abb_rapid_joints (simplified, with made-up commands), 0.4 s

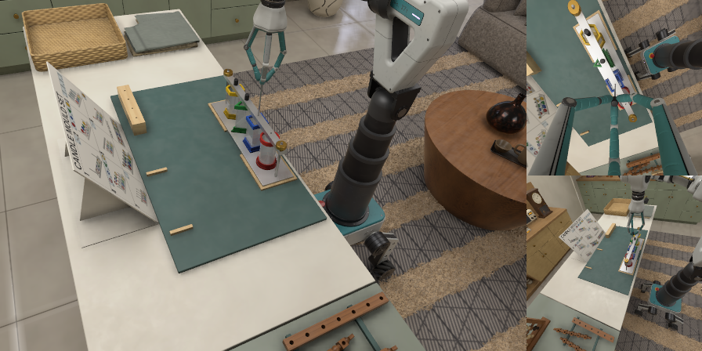R joints 97 45 -81 117 -83 97 129, 409 -103 1048, 4 4 -100, -54 84 1, 9, tips 0 -9 199, 9 6 198, -10 6 199. Torso joints 355. Base. Camera 881 711 1664, -37 -58 -73, -89 44 10
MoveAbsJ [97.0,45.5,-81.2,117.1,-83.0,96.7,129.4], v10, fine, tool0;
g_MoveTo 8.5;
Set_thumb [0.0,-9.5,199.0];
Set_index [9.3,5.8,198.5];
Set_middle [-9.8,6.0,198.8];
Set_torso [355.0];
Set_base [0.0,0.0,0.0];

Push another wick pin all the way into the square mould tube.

MoveAbsJ [92.6,46.3,-85.0,118.6,-88.8,91.9,129.4], v150, fine, tool0;
g_MoveTo 9.7;
Set_thumb [0.0,6.0,193.0];
Set_index [-11.2,-5.8,189.5];
Set_middle [12.3,-7.0,187.7];
Set_base [0.0,-0.2,0.0];
